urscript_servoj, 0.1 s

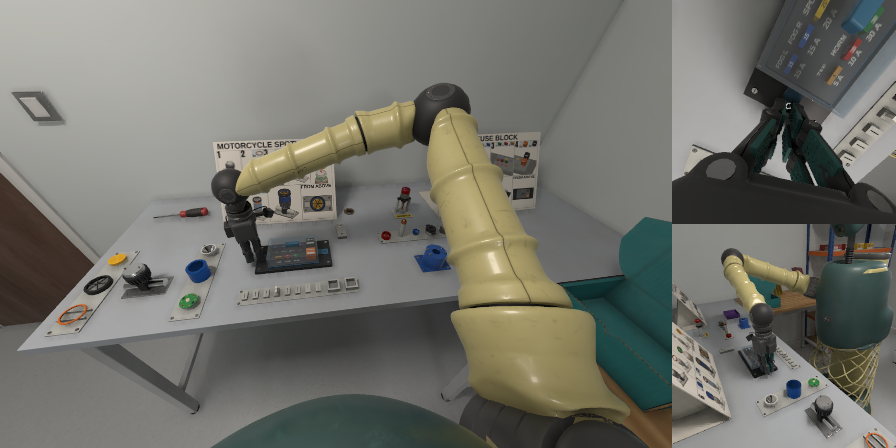R joints 115 23 65 108 109 70 -14, 658 42 35, -1 0 -100, -100 -2 1, 8. Torso joints 495. Base. Head -20 39. Camera 130 -29 535, 73 -27 -63, -34 -94 0
servoj([2.0112, 0.3971, 1.1374, 1.8844, 1.9061, 1.2296, -0.2488])
rq_move(237)
set_torso([0.495])
set_base([0.000, 0.000, 0.0000])
set_head([-0.3495, 0.6804])

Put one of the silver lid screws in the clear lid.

servoj([2.0502, 0.3782, 1.0822, 1.8676, 1.9386, 1.1863, 0.1987])
rq_move(255)
set_base([0.000, 0.000, -0.0003])
